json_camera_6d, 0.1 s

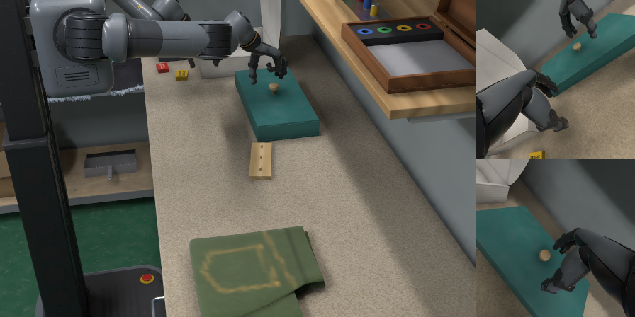R 89 -256 2068, 5 85 52, 88 -28 37, 73, tips 17 2 123, 28 90 124, 6 91 124, -13 40 65. L -111 -316 2177, 3 85 53, -97 15 -19, 60, tips 17 -9 124, 27 -85 125, 6 -85 125, -13 -40 67. Base. Camera 1805, -3 -85 -53
{"right": {"position": [0.089, -0.256, 2.068], "rotation": [-0.465, -0.443, 0.767, 0.884, -0.281, 0.374], "gripper": 0.073, "thumb": [0.017, 0.002, 0.123], "index": [0.028, 0.090, 0.124], "middle": [0.006, 0.091, 0.124], "ring": [-0.013, 0.040, 0.065]}, "left": {"position": [-0.111, -0.316, 2.177], "rotation": [0.238, 0.507, -0.828, -0.971, 0.152, -0.186], "gripper": 0.060, "thumb": [0.017, -0.009, 0.124], "index": [0.027, -0.085, 0.125], "middle": [0.006, -0.085, 0.125], "ring": [-0.013, -0.040, 0.067]}, "base": [0.000, 0.000, 0.000]}

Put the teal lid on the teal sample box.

{"right": {"position": [0.061, -0.241, 2.038], "rotation": [-0.465, -0.442, 0.767, 0.884, -0.273, 0.379], "gripper": 0.070, "thumb": [0.017, 0.004, 0.123], "index": [0.028, 0.091, 0.125], "middle": [0.006, 0.091, 0.124], "ring": [-0.013, 0.040, 0.066]}, "left": {"position": [-0.111, -0.316, 2.177], "rotation": [0.238, 0.508, -0.828, -0.971, 0.152, -0.186], "gripper": 0.060, "thumb": [0.017, -0.008, 0.124], "index": [0.028, -0.085, 0.125], "middle": [0.006, -0.085, 0.125], "ring": [-0.013, -0.040, 0.067]}, "base": [0.000, 0.000, 0.000]}
